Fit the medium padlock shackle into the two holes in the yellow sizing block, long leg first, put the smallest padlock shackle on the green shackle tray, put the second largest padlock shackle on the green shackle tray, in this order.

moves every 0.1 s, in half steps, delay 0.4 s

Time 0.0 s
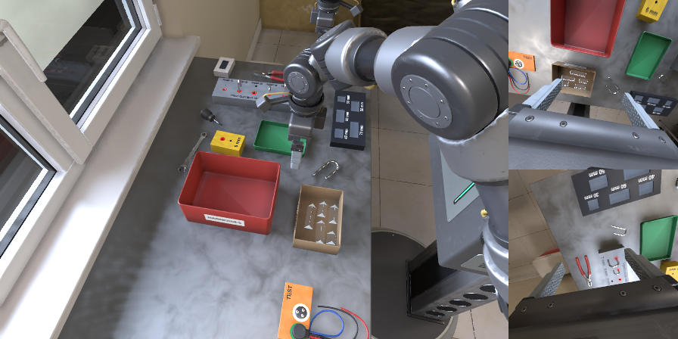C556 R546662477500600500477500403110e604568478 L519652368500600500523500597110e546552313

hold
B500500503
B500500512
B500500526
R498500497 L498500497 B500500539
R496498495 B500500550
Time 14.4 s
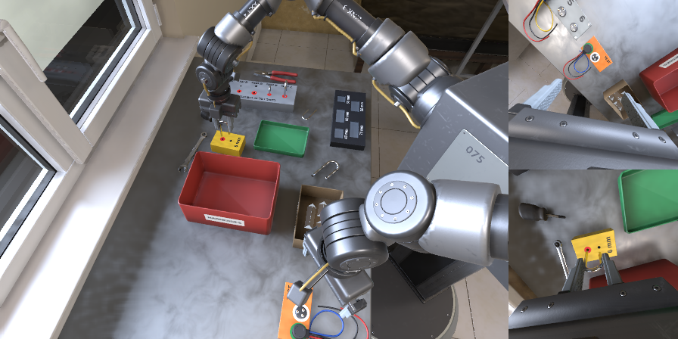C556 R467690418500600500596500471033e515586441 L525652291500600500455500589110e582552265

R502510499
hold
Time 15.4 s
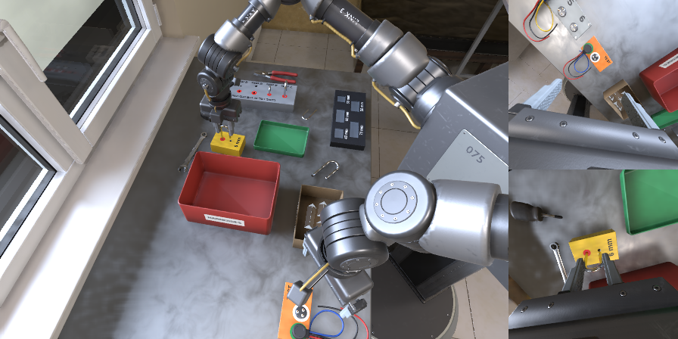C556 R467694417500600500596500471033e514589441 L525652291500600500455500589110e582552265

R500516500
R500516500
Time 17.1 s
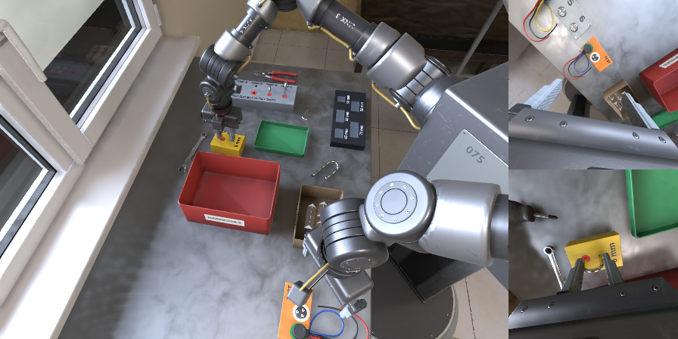C556 R467701417500600500596500471043e512593440 L525652291500600500455500589110e582552265

R502436499
R500440500
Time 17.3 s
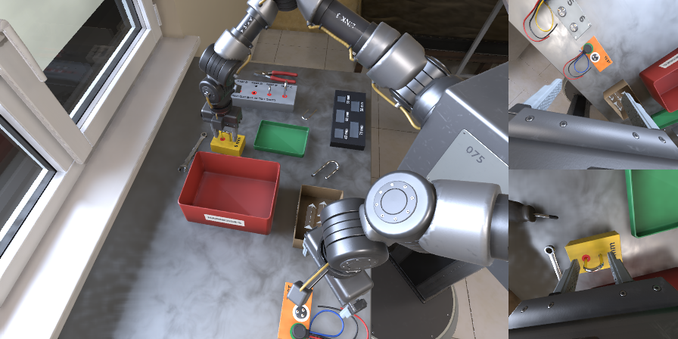C556 R467701417500600500596500471052e512592440 L525652291500600500455500589110e582552265

R500464500
R500486500
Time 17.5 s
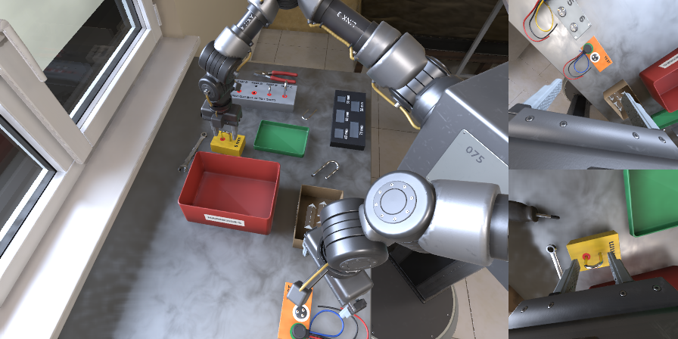C556 R467697417500600500596500471052e512591440 L525652291500600500455500589110e582552265

hold
hold
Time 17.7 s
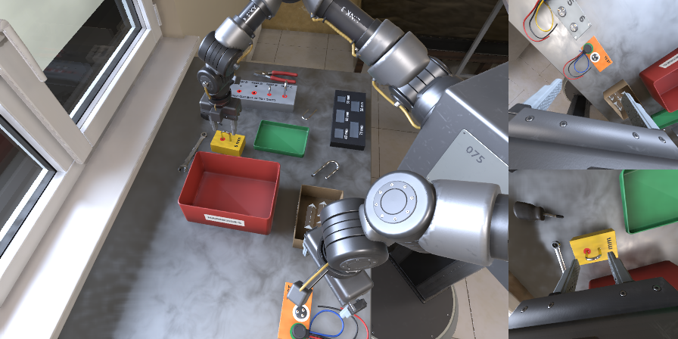C556 R468691417500600500596500471052e515588441 L525652291500600500455500589110e581552265

hold
R511492517502492499496
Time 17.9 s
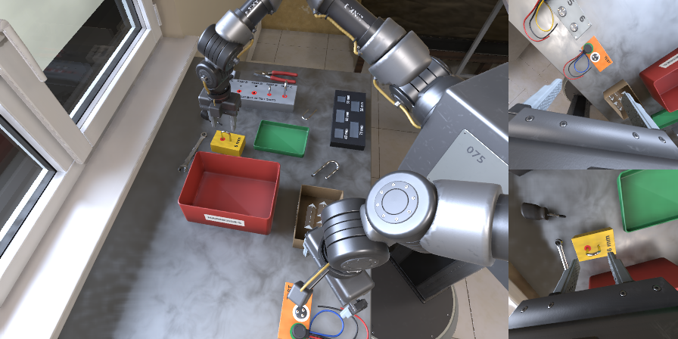C556 R467688417500600500596500471052e516585441 L526652290500600500455500589110e582552265

R523488535506484498500
R538488557510474497500
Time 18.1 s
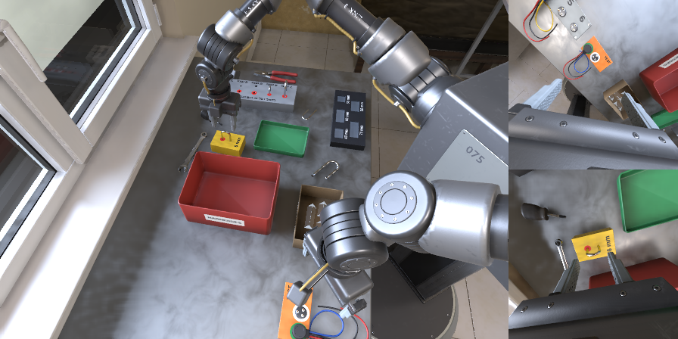C556 R467688417500600500596500471052e516585441 L525652291500600500455500589110e582552265

R546494571513468497500
R549498574514464499500
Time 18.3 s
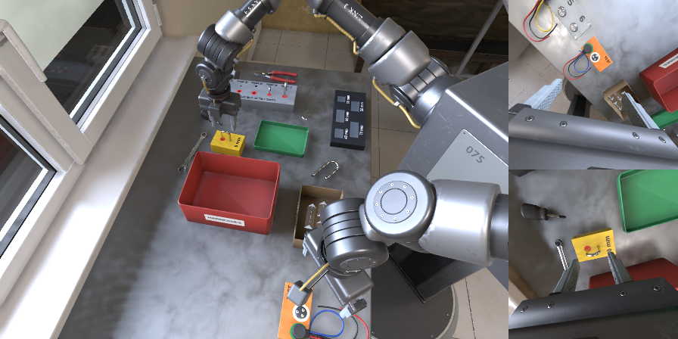C556 R468688418500600500596500472052e516585441 L525652291500600500455500589110e582552265

R547500568514462499500
R543500560516462500500
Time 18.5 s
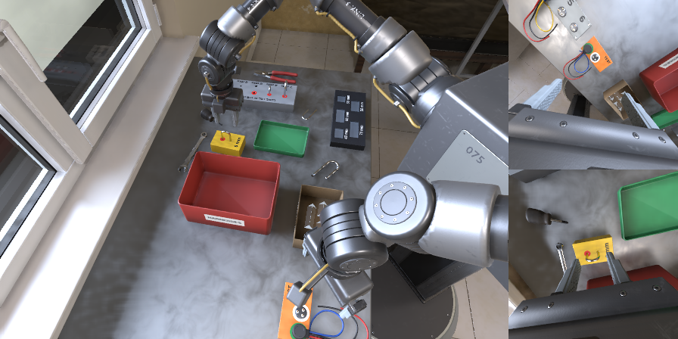C556 R470686422501600503598500478048e518584443 L525652290500600500455500589110e582552265

R541502557516464500500e533488522
R540504553515464503500e533486519
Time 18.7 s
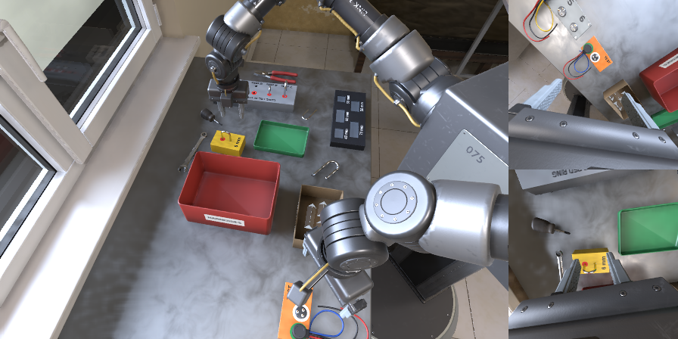C556 R475686429501600507599500490048e521583446 L525652291500600500455500589110e582552265

R537504550515464503500e533486519
R535502547515464503500
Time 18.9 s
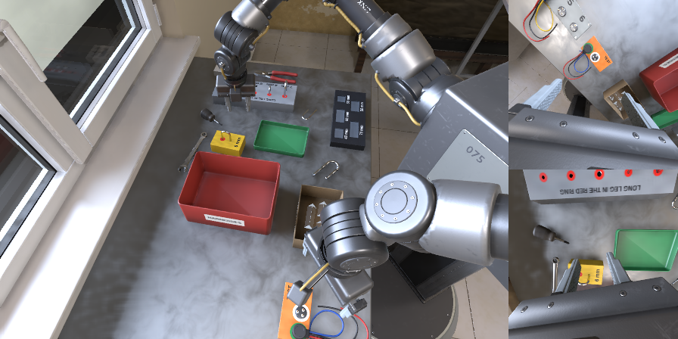C556 R480686436500599512600500503048e525582449 L525652291500600500455500589110e582552265

R533502545515464503500
R531502542515464506500
